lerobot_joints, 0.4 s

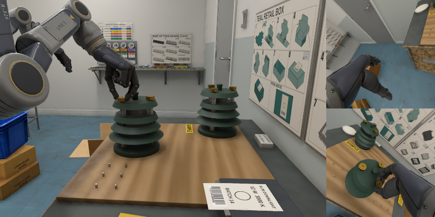R joints 66 23 -92 117 -13 -105 70, 409 -225 188, 0 1 -100, 69 -72 -1, 17, tips 16 31 124, 24 61 125, 6 64 126, -10 42 57, -22 42 51. L joints 17 9 1 118 11 -92 -15, 436 274 223, 0 0 -100, -100 0 0, 96, tips 15 12 123, 21 -106 124, 4 -106 125, -13 -107 122, -28 -104 102. Torso joints 693. Base. Camera 1 -786 321, 69 68 -25, 70 -72 0
{"right_j1.pos": 65.5, "right_j2.pos": 22.5, "right_j3.pos": -91.8, "right_j4.pos": 117.2, "right_j5.pos": -13.2, "right_j6.pos": -105.2, "right_j7.pos": 70.4, "right_grip.pos": 17, "right_thumb_x.pos": 16.3, "right_thumb_y.pos": 30.6, "right_thumb_z.pos": 123.9, "right_index_x.pos": 23.6, "right_index_y.pos": 61.0, "right_index_z.pos": 125.0, "right_middle_x.pos": 5.8, "right_middle_y.pos": 63.6, "right_middle_z.pos": 126.0, "right_ring_x.pos": -10.2, "right_ring_y.pos": 41.7, "right_ring_z.pos": 56.8, "right_little_x.pos": -21.8, "right_little_y.pos": 41.5, "right_little_z.pos": 51.4, "left_j1.pos": 17.0, "left_j2.pos": 8.8, "left_j3.pos": 1.2, "left_j4.pos": 118.4, "left_j5.pos": 10.6, "left_j6.pos": -91.7, "left_j7.pos": -14.6, "left_grip.pos": 100, "left_thumb_x.pos": 15.0, "left_thumb_y.pos": 12.0, "left_thumb_z.pos": 123.1, "left_index_x.pos": 21.1, "left_index_y.pos": -105.7, "left_index_z.pos": 124.2, "left_middle_x.pos": 4.0, "left_middle_y.pos": -106.2, "left_middle_z.pos": 125.3, "left_ring_x.pos": -12.6, "left_ring_y.pos": -106.9, "left_ring_z.pos": 121.5, "left_little_x.pos": -28.2, "left_little_y.pos": -104.4, "left_little_z.pos": 102.2, "t1.pos": 693.2, "forward.pos": 0.0, "left.pos": 0.0, "turn_left.pos": 0.0}

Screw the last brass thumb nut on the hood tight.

{"right_j1.pos": 63.0, "right_j2.pos": 21.8, "right_j3.pos": -90.1, "right_j4.pos": 116.6, "right_j5.pos": -14.8, "right_j6.pos": -107.2, "right_j7.pos": 72.1, "right_grip.pos": 2, "right_thumb_x.pos": 16.3, "right_thumb_y.pos": 41.0, "right_thumb_z.pos": 120.9, "right_index_x.pos": 22.7, "right_index_y.pos": 56.7, "right_index_z.pos": 123.9, "right_middle_x.pos": 6.2, "right_middle_y.pos": 56.0, "right_middle_z.pos": 122.1, "right_ring_x.pos": -10.5, "right_ring_y.pos": 41.9, "right_ring_z.pos": 56.6, "right_little_x.pos": -21.4, "right_little_y.pos": 41.6, "right_little_z.pos": 51.3, "left_j1.pos": 17.1, "left_j2.pos": 8.7, "left_j3.pos": 1.3, "left_j4.pos": 118.6, "left_j5.pos": 10.8, "left_j6.pos": -91.7, "left_j7.pos": -14.7, "left_grip.pos": 100, "left_thumb_x.pos": 15.0, "left_thumb_y.pos": 12.0, "left_thumb_z.pos": 123.1, "left_index_x.pos": 21.1, "left_index_y.pos": -105.7, "left_index_z.pos": 124.2, "left_middle_x.pos": 4.0, "left_middle_y.pos": -106.2, "left_middle_z.pos": 125.3, "left_ring_x.pos": -12.6, "left_ring_y.pos": -106.9, "left_ring_z.pos": 121.5, "left_little_x.pos": -28.2, "left_little_y.pos": -104.4, "left_little_z.pos": 102.2, "t1.pos": 693.1, "forward.pos": -0.2, "left.pos": 0.1, "turn_left.pos": 0.0}
